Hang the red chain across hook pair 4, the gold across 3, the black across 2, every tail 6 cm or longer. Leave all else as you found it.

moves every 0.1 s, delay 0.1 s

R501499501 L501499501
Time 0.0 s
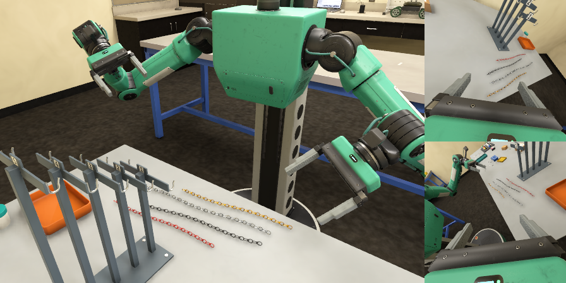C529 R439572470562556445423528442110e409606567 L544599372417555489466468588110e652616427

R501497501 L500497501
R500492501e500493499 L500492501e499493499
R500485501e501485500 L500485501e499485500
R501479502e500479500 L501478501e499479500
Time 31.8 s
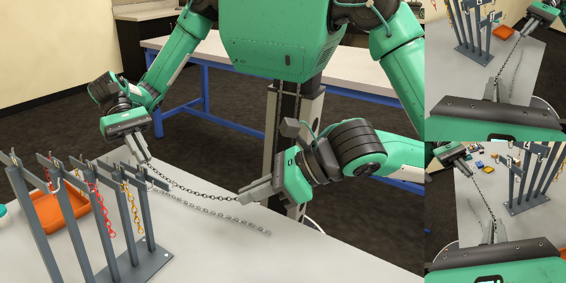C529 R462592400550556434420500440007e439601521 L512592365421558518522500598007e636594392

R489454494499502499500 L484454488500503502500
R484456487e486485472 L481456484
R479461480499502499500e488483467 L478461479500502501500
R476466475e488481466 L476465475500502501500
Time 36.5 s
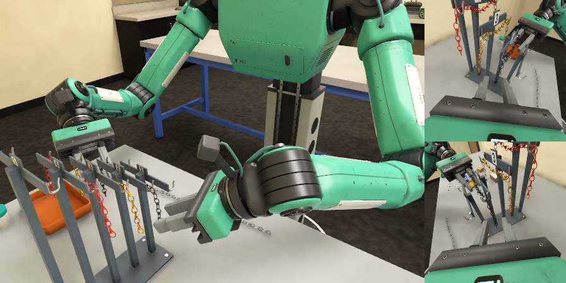C529 R447588371546552428416500446030e437594495 L480588346418551525530500595030e599591377

R486498521 L523497493
R481495528500501500500 L532495491e520499500
R481487533500503500500 L537488493500498499500e525497501
R485477535501505500500 L538477497500495499500e530494499
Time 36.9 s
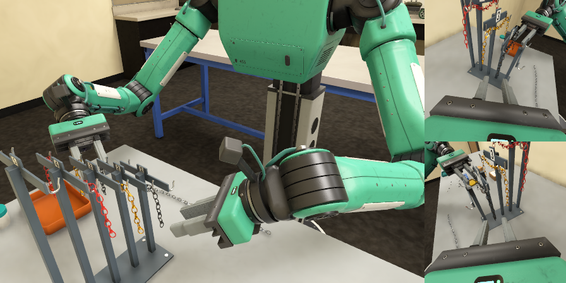C529 R441587379546552428416500446030e435595503 L488587342418551525530500595030e606591377

R492468533501507501500 L534467502500493498500e529490497
R499461528501507501500e490493514 L527460507500492498500e522488495
R503457524502507501500e489491507 L522456511500492498500e517487493
R504456523502507500500e488489503 L520456512500493499500
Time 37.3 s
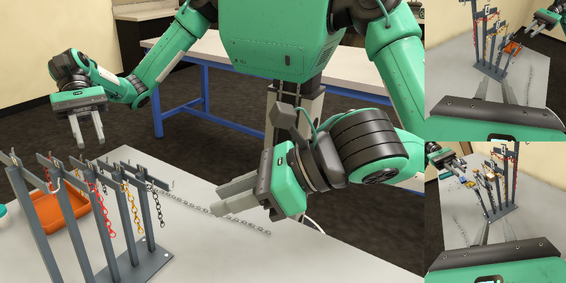C529 R438574392538553424411500455030e430593513 L503575342417553517520500598030e619587376

R504458522501507500500 L519458511499494499500
R504461520501506501500 L517461511500494499500
R504469516501505501500 L514468509500495499500
R503476512501504500500 L511476507500496499500
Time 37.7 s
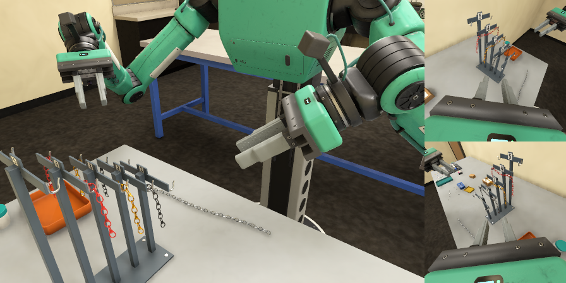C529 R440557401530555422407500464030e424587515 L511557347417555508510500600030e625581373

R502486508 L507486504
hold
R501498501500500500500 L500498502
hold
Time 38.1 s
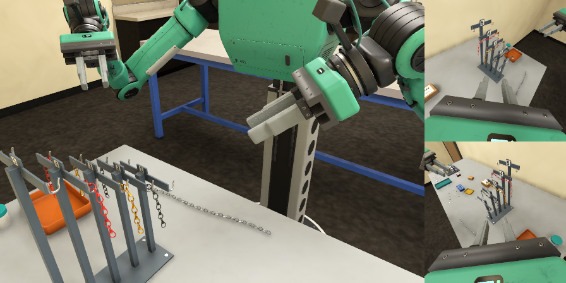C529 R440550405527556422405500468030e422584514 L514550348417556505506500600030e627577371

hold
hold
hold
hold
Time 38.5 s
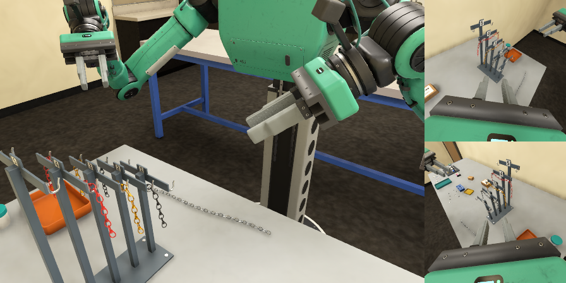C529 R440550405526556422405500468030e422584514 L514550348417556505506500600030e627577371

hold
hold
hold
hold
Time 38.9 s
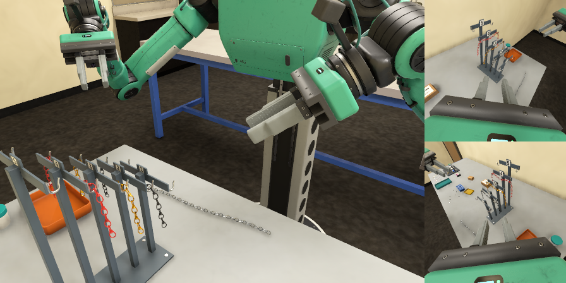C529 R440550405526556422405500468030e422584514 L514550348417556505506500600030e627577371

hold
hold
hold
hold
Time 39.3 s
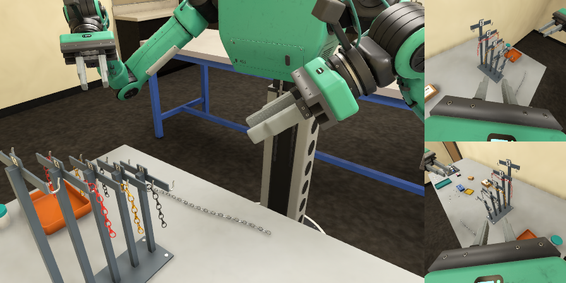C529 R440550405526556422405500468030e422584514 L514550348417556505506500600030e627577371

done
